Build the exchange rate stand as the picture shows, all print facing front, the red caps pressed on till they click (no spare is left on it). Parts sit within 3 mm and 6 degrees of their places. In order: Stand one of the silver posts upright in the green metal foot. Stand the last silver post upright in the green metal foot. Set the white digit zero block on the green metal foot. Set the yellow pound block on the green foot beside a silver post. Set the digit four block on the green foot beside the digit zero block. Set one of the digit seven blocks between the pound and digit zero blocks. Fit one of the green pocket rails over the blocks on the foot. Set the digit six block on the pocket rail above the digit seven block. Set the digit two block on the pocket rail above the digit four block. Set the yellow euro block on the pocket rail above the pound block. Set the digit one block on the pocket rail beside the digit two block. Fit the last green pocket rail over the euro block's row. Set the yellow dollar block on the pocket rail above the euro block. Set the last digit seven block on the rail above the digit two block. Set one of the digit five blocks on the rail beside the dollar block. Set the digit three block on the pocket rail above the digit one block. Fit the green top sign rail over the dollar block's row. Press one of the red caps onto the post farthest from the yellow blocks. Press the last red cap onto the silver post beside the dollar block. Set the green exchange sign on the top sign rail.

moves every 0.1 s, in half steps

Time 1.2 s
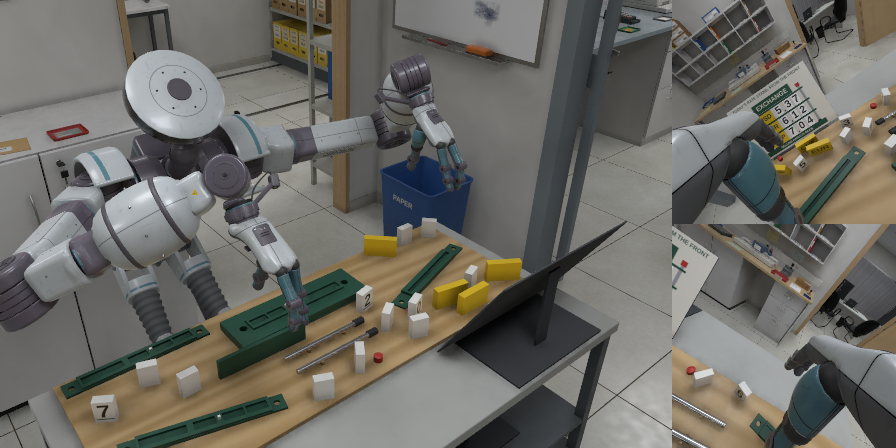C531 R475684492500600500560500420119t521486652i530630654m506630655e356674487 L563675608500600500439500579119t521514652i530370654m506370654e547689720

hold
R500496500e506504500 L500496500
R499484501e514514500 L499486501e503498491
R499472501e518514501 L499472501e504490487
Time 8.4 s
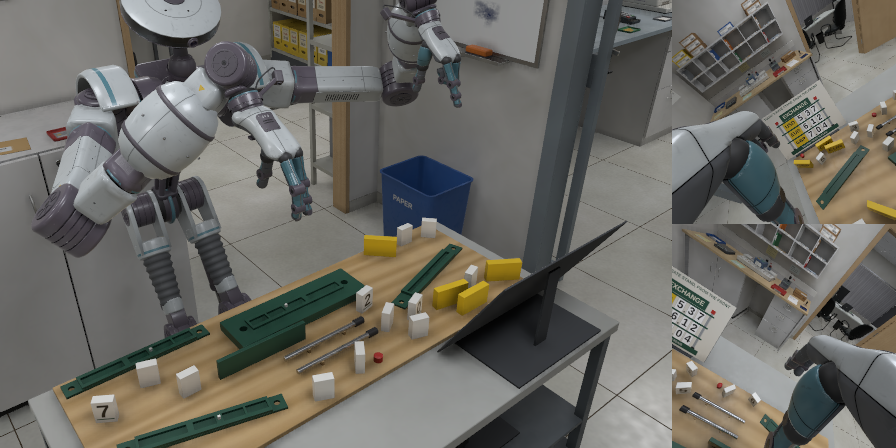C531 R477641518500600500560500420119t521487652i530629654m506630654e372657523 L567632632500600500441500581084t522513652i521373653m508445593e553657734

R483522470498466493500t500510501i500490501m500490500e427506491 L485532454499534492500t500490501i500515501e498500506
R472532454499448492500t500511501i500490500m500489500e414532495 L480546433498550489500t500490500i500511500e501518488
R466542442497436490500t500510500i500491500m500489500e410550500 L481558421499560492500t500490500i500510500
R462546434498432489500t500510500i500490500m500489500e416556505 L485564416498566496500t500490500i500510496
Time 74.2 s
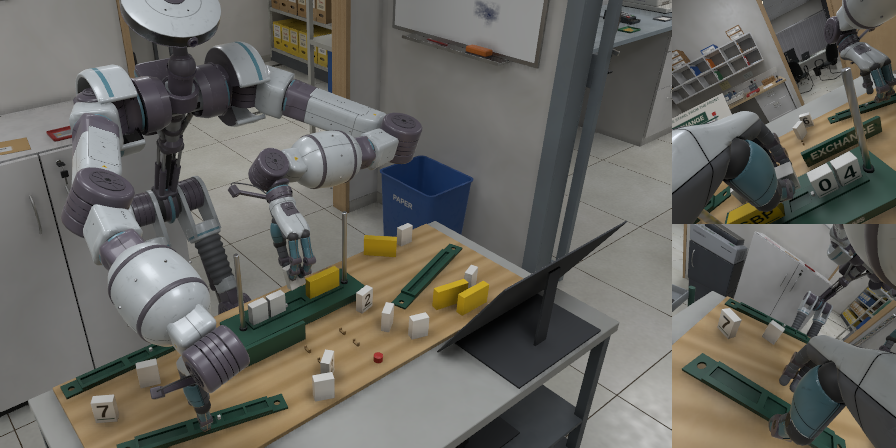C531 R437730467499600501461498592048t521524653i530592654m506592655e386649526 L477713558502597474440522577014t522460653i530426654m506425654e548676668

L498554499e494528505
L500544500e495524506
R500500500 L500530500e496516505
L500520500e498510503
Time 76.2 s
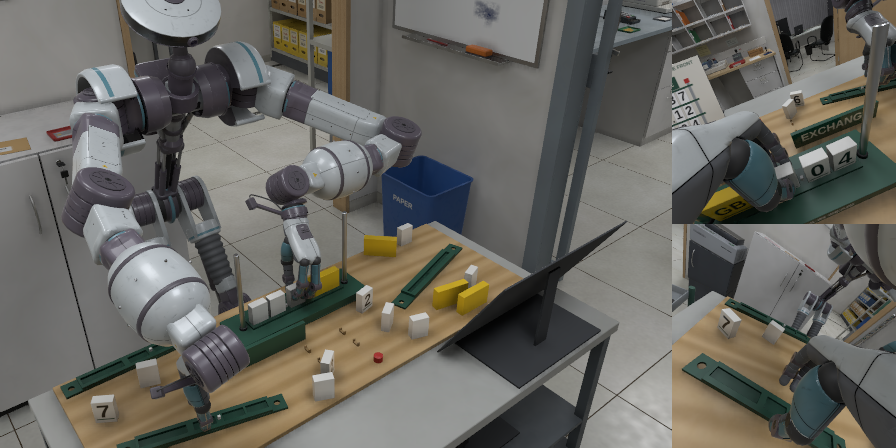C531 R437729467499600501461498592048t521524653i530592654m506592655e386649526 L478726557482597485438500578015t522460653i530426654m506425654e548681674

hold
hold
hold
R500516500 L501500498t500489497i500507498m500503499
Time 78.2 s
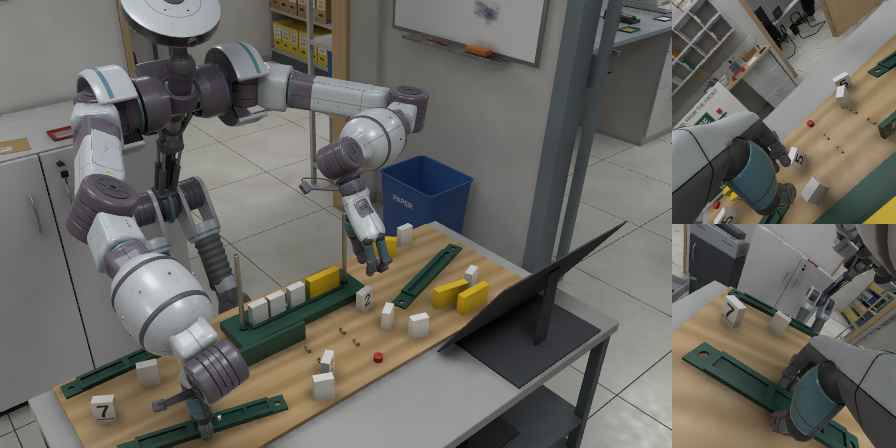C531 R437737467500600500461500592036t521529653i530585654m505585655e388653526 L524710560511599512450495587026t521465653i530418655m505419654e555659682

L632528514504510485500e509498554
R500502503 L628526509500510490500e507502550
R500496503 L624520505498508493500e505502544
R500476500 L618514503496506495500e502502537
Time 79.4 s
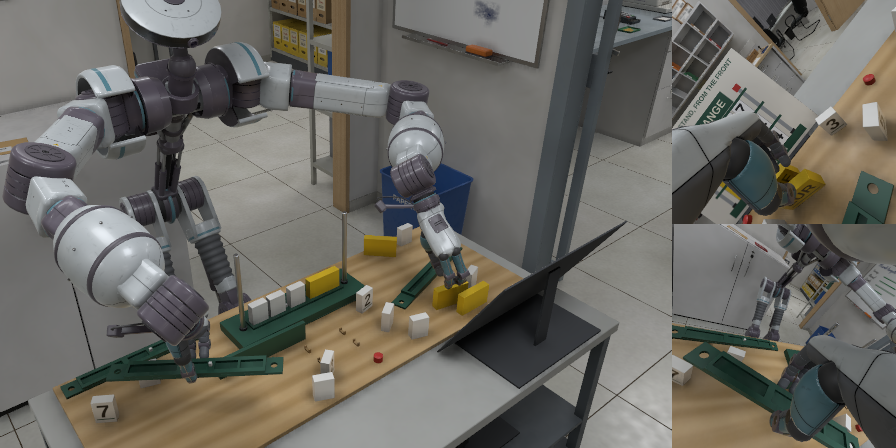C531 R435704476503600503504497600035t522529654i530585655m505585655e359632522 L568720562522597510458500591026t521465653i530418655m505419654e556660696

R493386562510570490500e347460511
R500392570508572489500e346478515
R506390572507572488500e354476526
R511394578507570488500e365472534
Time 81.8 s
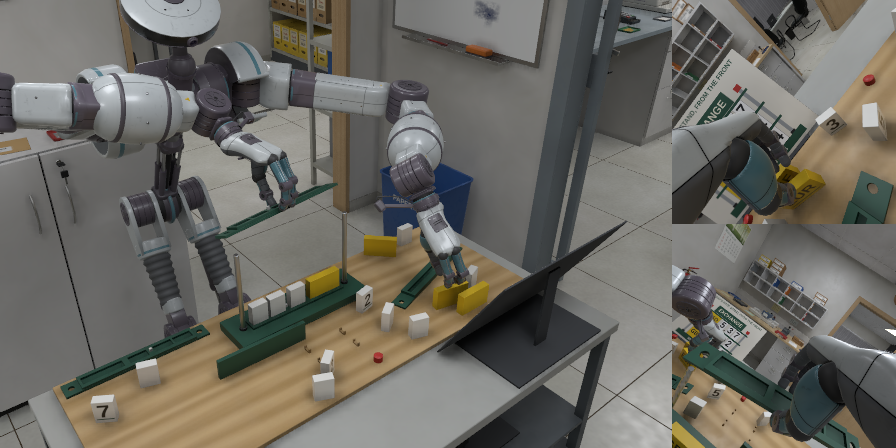C531 R474666556528592471564460435035t522529654i530585655m505585655e346599530 L568720562522597510458500591026t521465653i530418655m505419654e556660696

R526560532495528494500e626514495
R509548514e568520496
R498528503e527512498
R496512499
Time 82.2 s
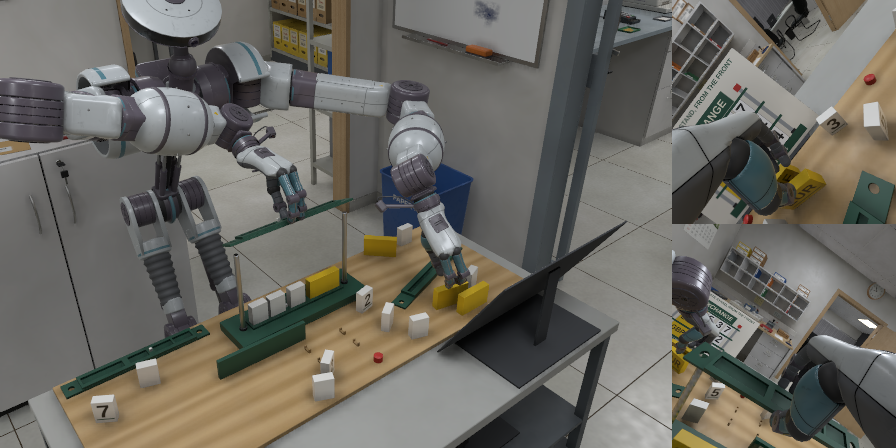C531 R478676560527590466555457428035t522529654i530585655m505585655e363602529 L568720562522597510458500591026t521465653i530418655m505419654e556660696

hold
hold
hold
hold
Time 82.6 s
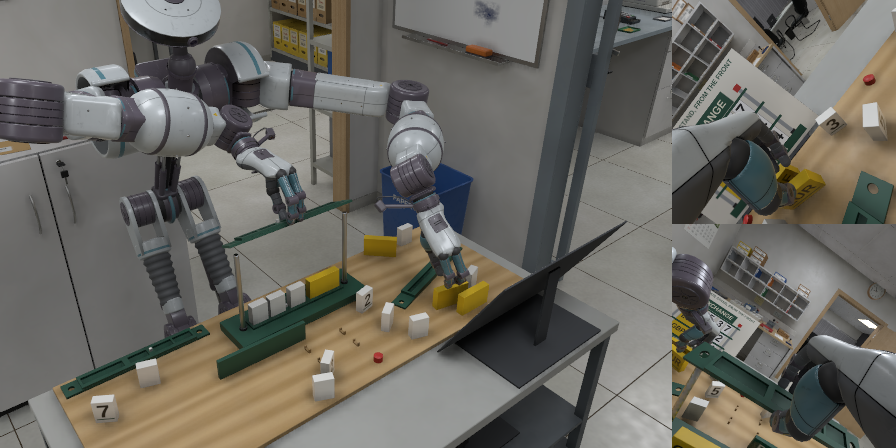C531 R478676560526590466555457429035t522529654i530585655m505585655e363602529 L568720562522597510458500591026t521465653i530418655m505419654e556660696

R500500500
hold
hold
hold
R502514501
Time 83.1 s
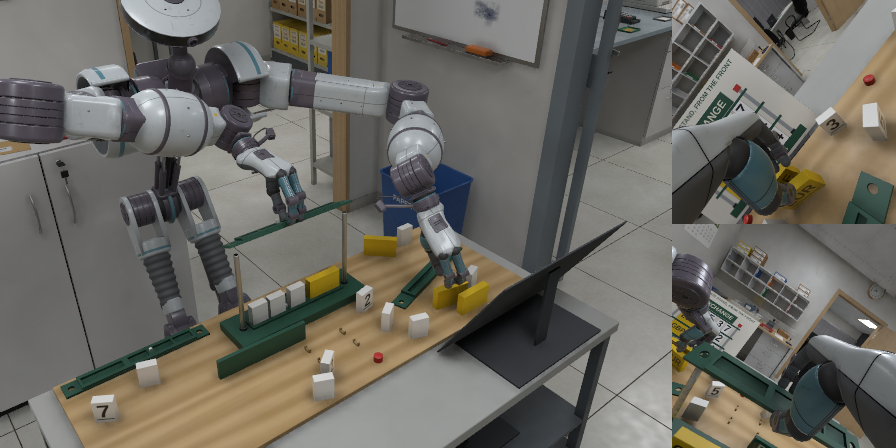C531 R478676560526590466555457429035t522529654i530585655m505585655e363602529 L568720562522597510458500591026t521465653i530418655m505419654e556660696

R503526500
R502524497
R502512497
R504504495
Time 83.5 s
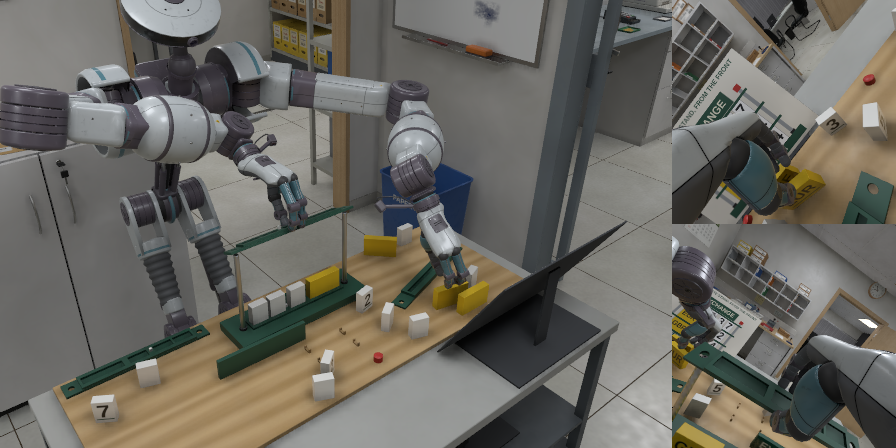C531 R478680560526590466555457429035t522529654i530585655m505585655e365605528 L568720562522597510458500591026t521465653i530418655m505419654e556660696

R505502494t500512498
R506500492
R506502492503498502500e495492504
R506502492514500511500
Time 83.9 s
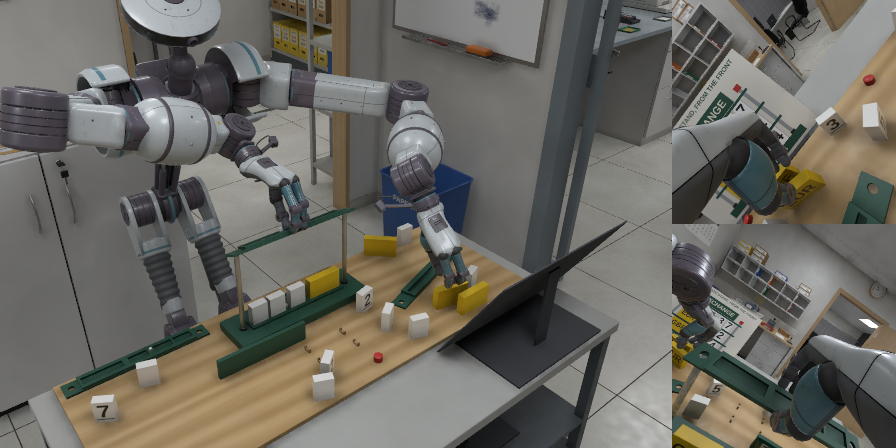C531 R479681559526591466556458429035t522529654i530585655m505585655e364605528 L568720562522597510458500591026t521465653i530418655m505419654e556660696

R507500490526500519500
R507496490532500524500
R507500490534500525500
R506504492532500524500e498494503
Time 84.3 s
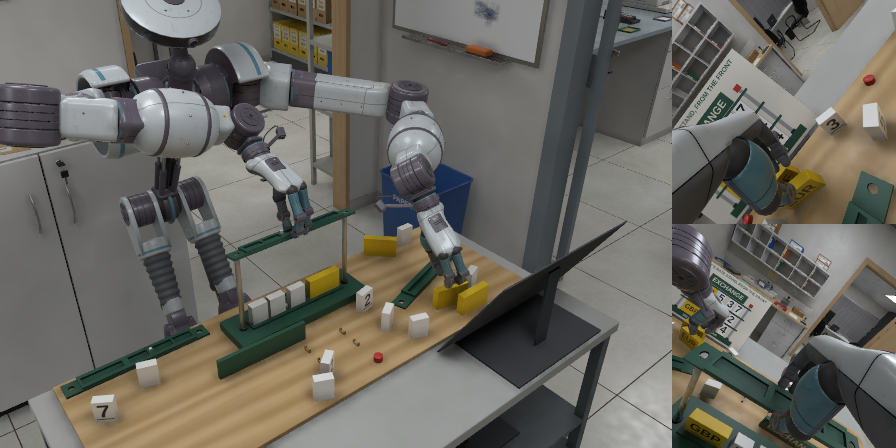C531 R480681557514597482560478423035t521529654i530585655m505585655e361604529 L568720562522597510458500591026t521465653i530418655m505419654e556660696

R506506492530500523500e500494503
R504504495519498514500
hold
R499498502500500500500
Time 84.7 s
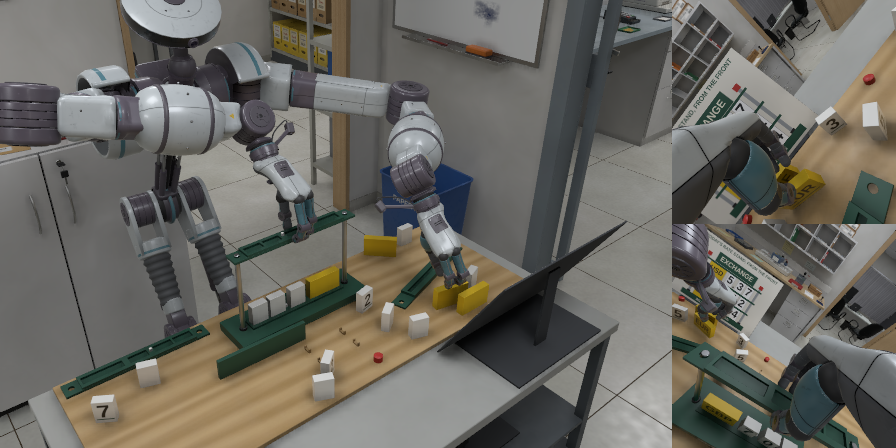C531 R480683557501600500562499421035t521529654i530585655m505585655e361604529 L568720562522597510458500591026t521465653i530418655m505419654e556660696

hold
hold
hold
R500524500
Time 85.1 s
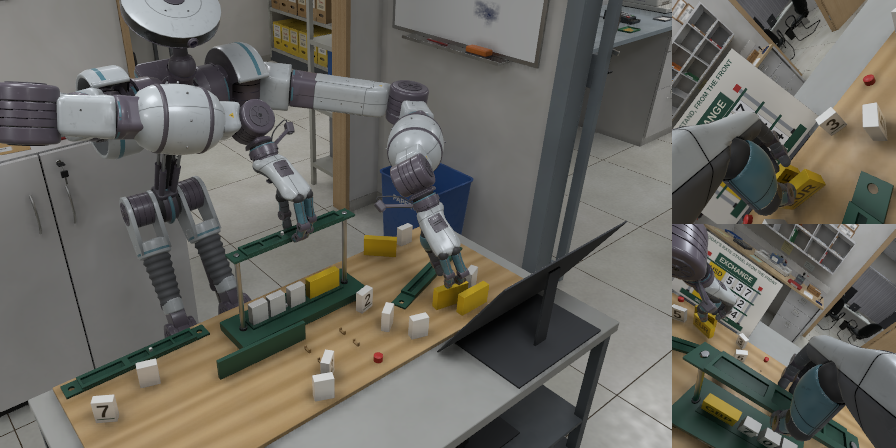C531 R480683557501600499561499421035t521529654i530585655m505585655e361604529 L568720562522597510458500591026t521465653i530418655m505419654e556660696

R500550500
R500570500502500501500e517532490
R501576498e522536491
R500578500e520542490
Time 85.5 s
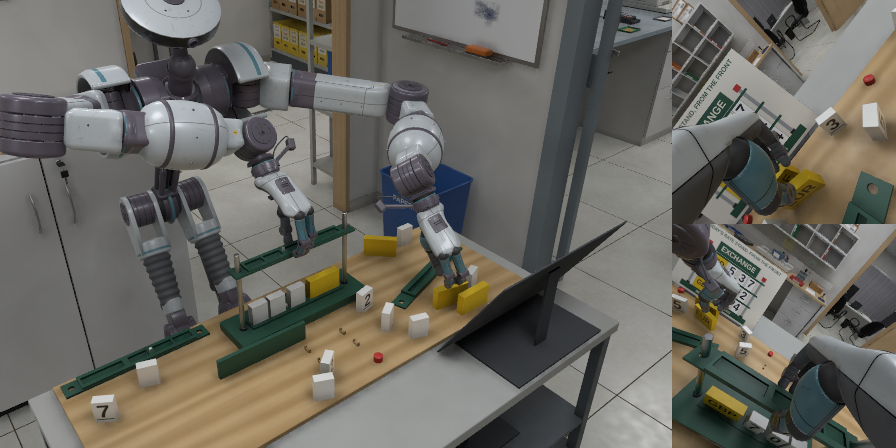C531 R480695557500600500561500421035t521529654i530585655m505585655e364609527 L568720562522597510458500591026t521465653i530418655m505419654e556660696

R499580502e520544490
R499580502e522546491
R500574500500502500500e519542492
R500564500e518536493
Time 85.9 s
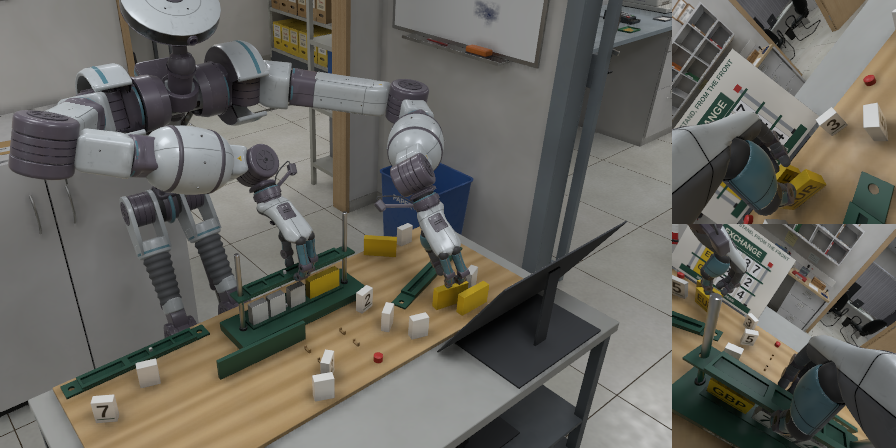C531 R480709557500600500561500421035t521529654i530585655m505585655e368618525 L568720562522597510458500591026t521465653i530418655m505419654e556659696

R500552500t500509498i500495499
R503522500t500503500i500498500m500499500
Rt500499500i500501500m500501500
hold
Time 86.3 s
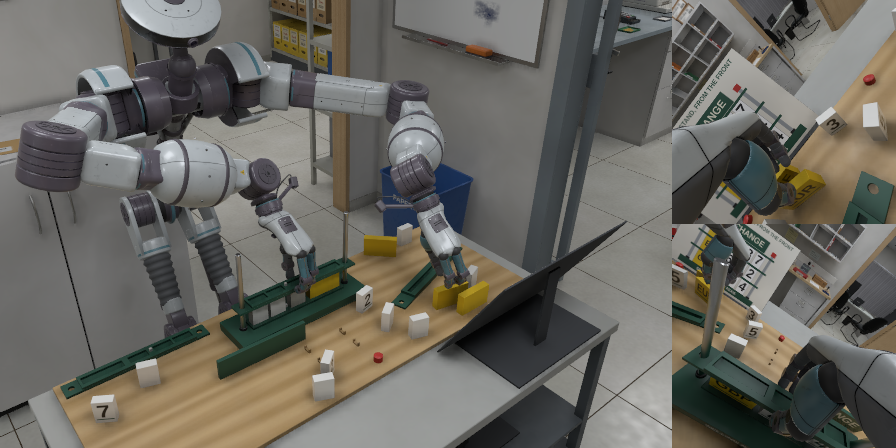C531 R480718557500600500561500420037t521528654i530586655m505586655e370623524 L568720562522597510458500591026t521465653i530418655m505419654e556660696

Rt500499500i500501500m500501500
Ri500501500m500501500
Rt500497500i500503500m500503500
Rt500493500i500507500m500506500
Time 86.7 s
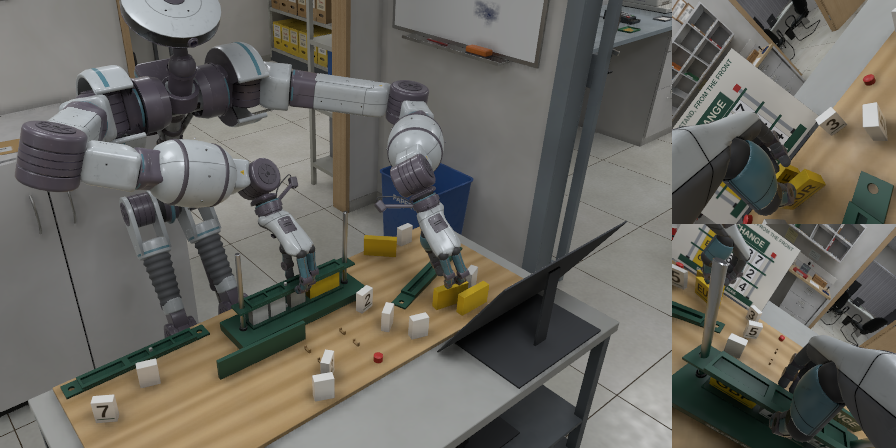C531 R480718557500600500561500420040t521527654i530588655m505588655e370623524 L568720562522597510458500591026t521465653i530418655m505419654e556660696

Rm500506500
Rt500497500
hold
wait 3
R501496498t500503500i500498500m501498500
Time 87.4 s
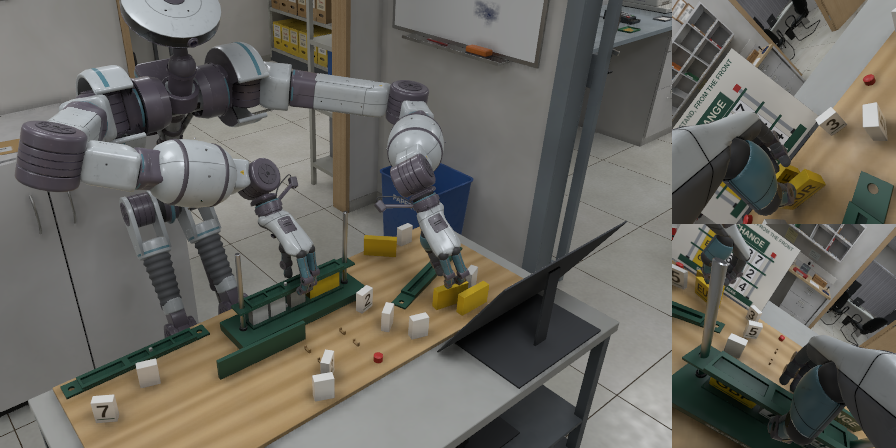C531 R480718557500600500561500420052t521522654i530594655m505594655e370623524 L568720562522597510458500591026t521465653i530418655m505419654e556660696

R502478491
R505458476500502500500t500504500i500498500m500498500
R517456438500506500500t500506500i500496500m500495500e480476503
R527470400498510499500t500506500i500494500m500494500e486486502
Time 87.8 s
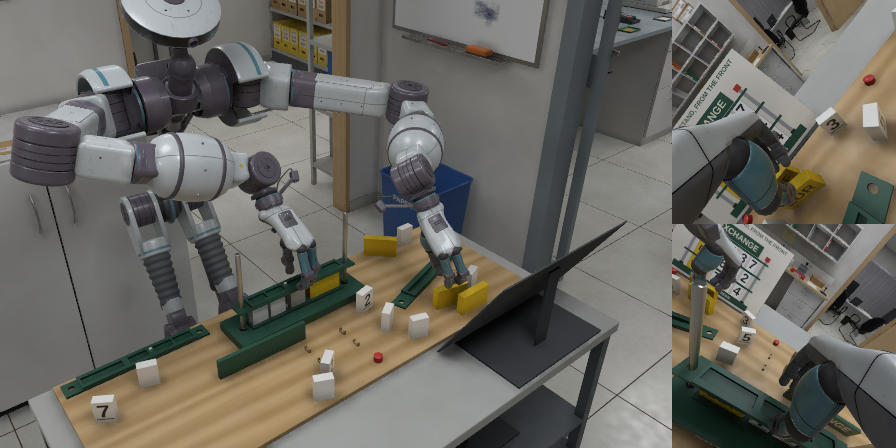C531 R482711552500600500559500419044t521526654i530591655m506591655e367620525 L568720562522597510458500591026t521465653i530418655m505419654e556660696

R533486372498516499500t500506500i500494500m500494500e493500500
R533500365498520499500t500506500i500494500m500494500e504512498
R535512364498524499500t500503499i500498499m500499499e517516498
R535522366498528499500t500506498i500496499m500497499e530522500
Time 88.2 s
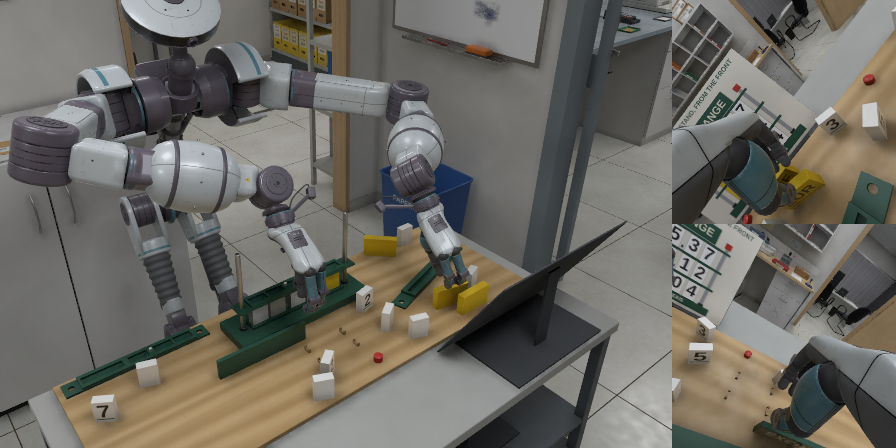C531 R488710525500600499548500412030t522533654i530584655m506583655e368620524 L568720562522597510458500591026t521465653i530418655m505419654e556660696

R534528368498530499500t500501500i500499500m500499500e540530500
R533524370498530499500t500504499i500497500m500497500e542530501
R530516373498526499500t500507498i500496499m500497499e540526503
R527512388498520499500t500499500i500500501m499500500e542524504
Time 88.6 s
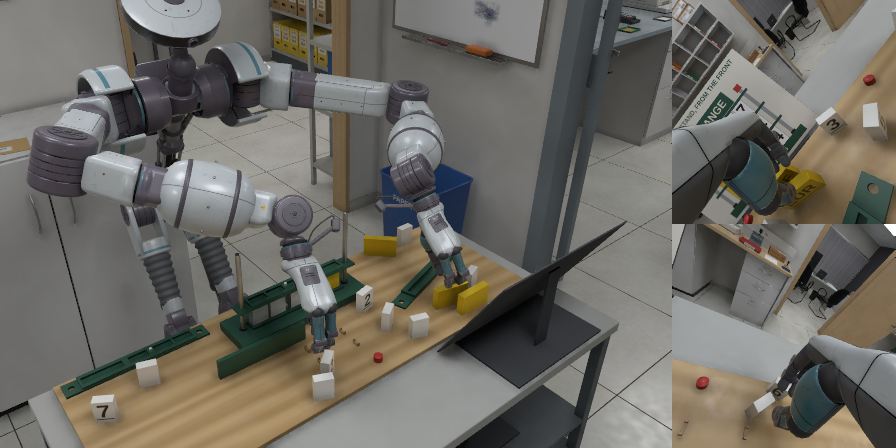C531 R495715499500600500530500405022t522538652i530580654m506581654e376626525 L568720562522597510458500591026t521465653i530418655m505419654e556660696

R518516419498514499500m500501500e530524503
R512522454498508499500i500502501e523520502
R504522481
R502512494
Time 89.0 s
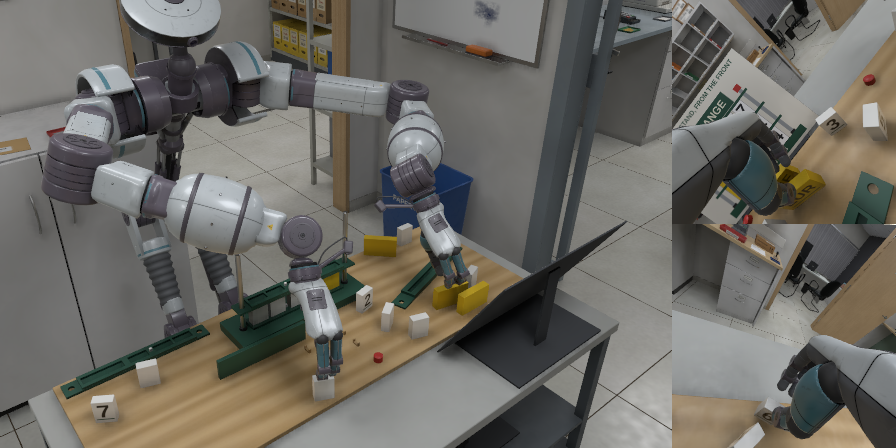C531 R497719487500600501523501403026t521535653i530582655m506582654e381630525 L568720562522597510458500591026t521465653i530418655m505419654e556660696

hold
R500502503
hold
hold
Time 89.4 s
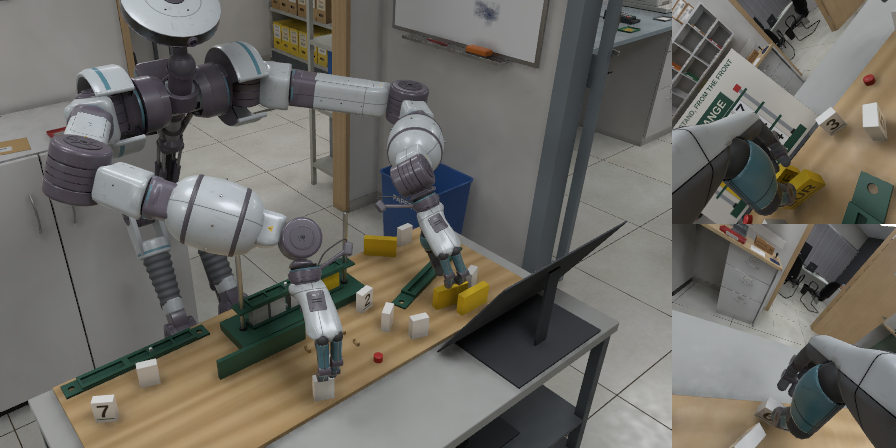C531 R497719487500600500523500403027t521535653i530582655m506582654e381630525 L568720562522597510458500591026t521465653i530418655m505419654e556660696

hold
R500520500500502500500
R498540499
R498550499
R500542497t500501500i500497499m500499500e506520499
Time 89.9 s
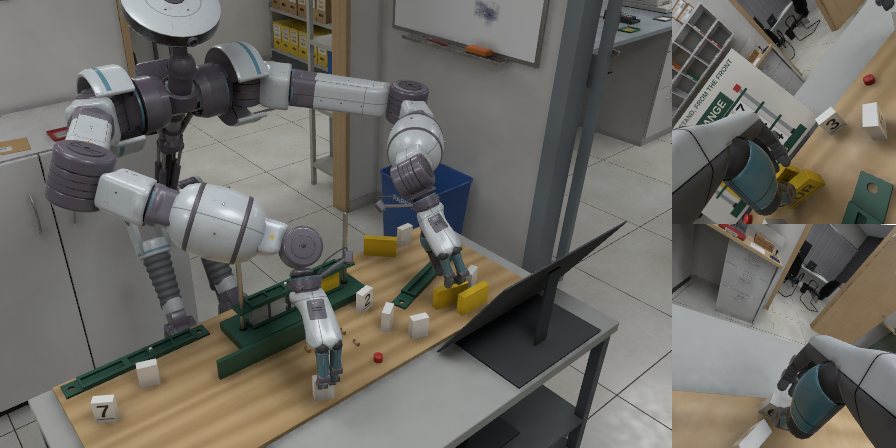C531 R497725487500600500522500403027t521535653i530582655m506582654e381634525 L568720562522597510458500591026t521465653i530418655m505419654e556660696

R500528500t500504500i500494499m500496500e507508500
R500514500i500495500
Rt500504500i500496500m500496500
Rt500503500i500496500m500496500
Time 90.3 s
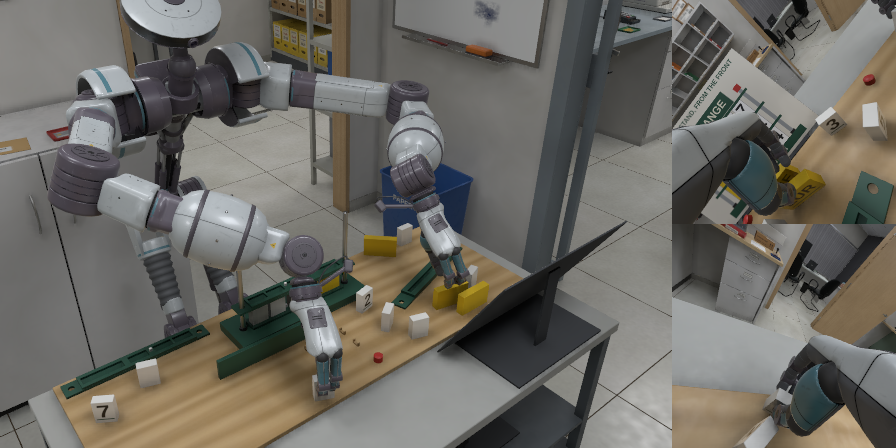C531 R497729487500600500522500403019t522538653i530577655m506578654e382635525 L568720562522597510458500591026t521465653i530418655m505419654e556660696

Rt500499500i500501500m500496500
Rt500501500i500499500m500501500
Rt501509497i500495498m500499499
R500496500t502518495i500488496m500496498
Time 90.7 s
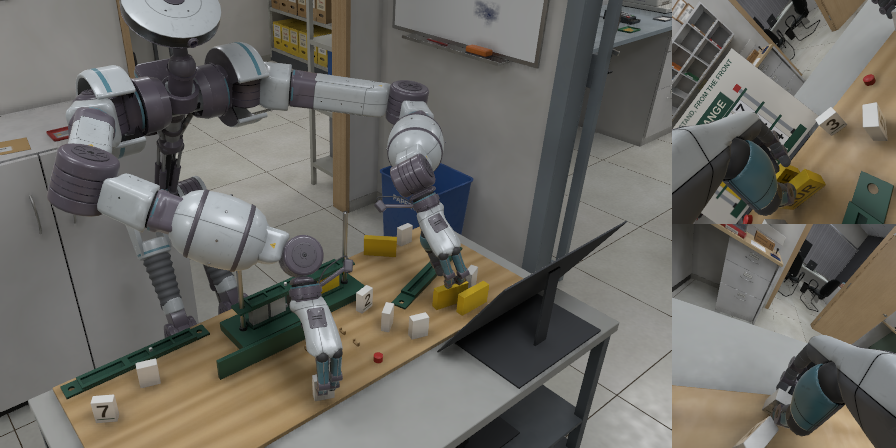C531 R497729487500600500522500403018t522538653i530576655m506577654e382635525 L568720562522597510458500591026t521465653i530418655m505419654e556660696

R500478500t502523492i500485495m500493497
R499454502t502521493m500493497
R497430508497498498500
R494420521494494498500e474452501
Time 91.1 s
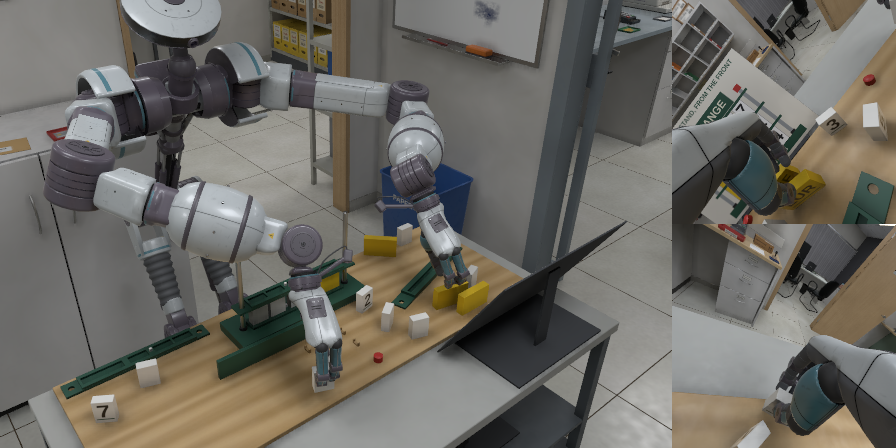C531 R497723487500600500522499403014t522541652i531575654m506576654e380632525 L568720562522597510458500591026t521465653i530418655m505419654e556660696

R494422555488482499500i499486495e469444502
R491434593484472498500e462448501
R485452621483470500500e462456501
R480462627484474501500e474460505
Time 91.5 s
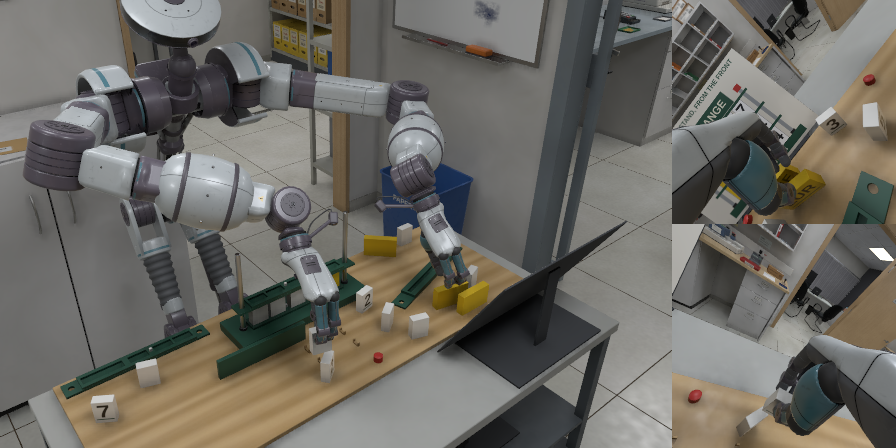C531 R495707503504599489538488408014t522541652i530575654m506576654e373622525 L568720562522597510458500591026t521465653i530418655m505419654e556660696

R473472627489478502500e481464506
R468478626490480503500e484468505
R467480625493482502500e492472507
R465476624493486502500e501470508
